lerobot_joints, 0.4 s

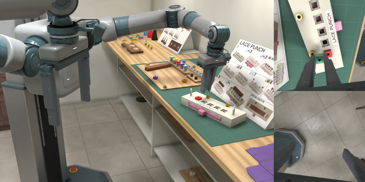R joints -1 116 21 119 -58 93 -145, 400 -451 1072, 0 0 -100, 0 -100 0, 128. L joints 102 34 -103 86 -78 94 10, 647 238 893, -13 10 -99, -65 -76 0, 21. Torso joints 587. Base. Camera 774 -987 1382, -32 86 -39, 94 35 0
{"right_j1.pos": -1.4, "right_j2.pos": 116.0, "right_j3.pos": 20.8, "right_j4.pos": 119.0, "right_j5.pos": -58.2, "right_j6.pos": 92.6, "right_j7.pos": -145.1, "right_grip.pos": 100, "left_j1.pos": 102.2, "left_j2.pos": 33.7, "left_j3.pos": -102.7, "left_j4.pos": 85.8, "left_j5.pos": -77.8, "left_j6.pos": 94.0, "left_j7.pos": 9.5, "left_grip.pos": 16, "t1.pos": 586.7, "forward.pos": 0.0, "left.pos": 0.0, "turn_left.pos": 0.0}

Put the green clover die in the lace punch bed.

{"right_j1.pos": -1.3, "right_j2.pos": 116.0, "right_j3.pos": 20.8, "right_j4.pos": 119.1, "right_j5.pos": -58.1, "right_j6.pos": 92.6, "right_j7.pos": -145.0, "right_grip.pos": 100, "left_j1.pos": 100.8, "left_j2.pos": 29.9, "left_j3.pos": -103.7, "left_j4.pos": 83.5, "left_j5.pos": -76.9, "left_j6.pos": 91.2, "left_j7.pos": 18.9, "left_grip.pos": 0, "t1.pos": 586.7, "forward.pos": 0.0, "left.pos": 0.0, "turn_left.pos": 0.0}
